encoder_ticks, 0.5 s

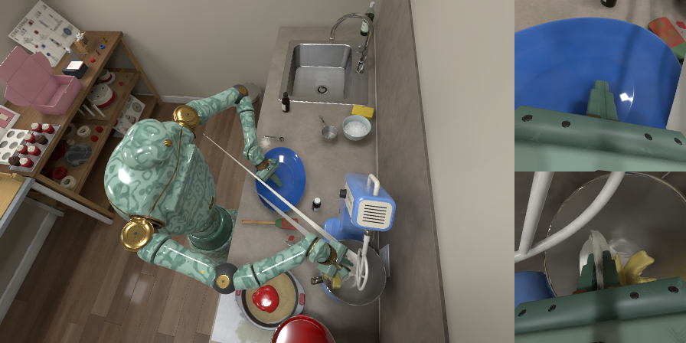R joints 83 18 -72 54 68 -75 85, 734 -188 1104, 65 -5 -76, -35 -91 -23, 10. L joints 61 59 -99 124 22 -50 -99, 427 174 932, 62 -36 -70, -51 -86 -1, 0. Torso joints 412. Base. Camera 561 -365 2130, -19 44 -88, 98 18 -12
2992,2254,1226,2660,2821,1190,3018,10,2743,2721,925,3457,2297,1477,926,0,412,0,0,2048

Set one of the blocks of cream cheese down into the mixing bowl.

2977,2199,1222,2544,2793,1272,2948,8,2746,2715,920,3445,2308,1480,920,0,412,0,0,2048
